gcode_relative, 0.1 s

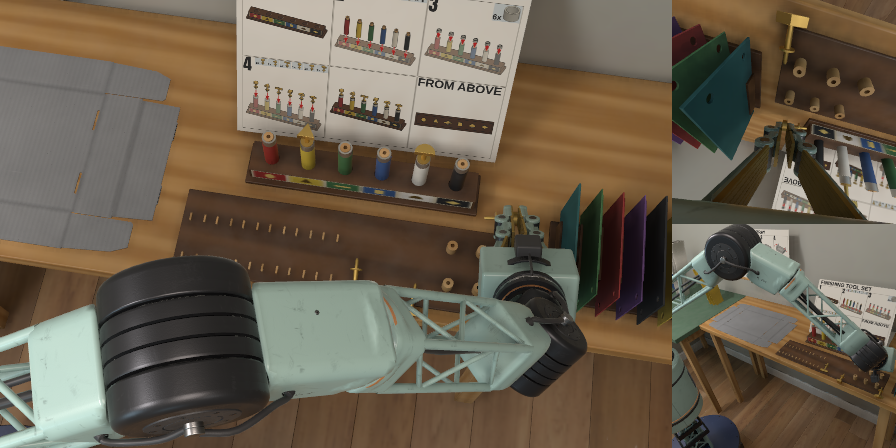R 730 -770 69, 71 11 -69, -25 96 -10, 8. Base. Camera 216 -661 1278, 33 11 -94, 31 -95 0

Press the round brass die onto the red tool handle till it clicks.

G91 G1 X0.0 Y1.8 Z24.9 A-2.3 B-2.2 C1.8 S0.0
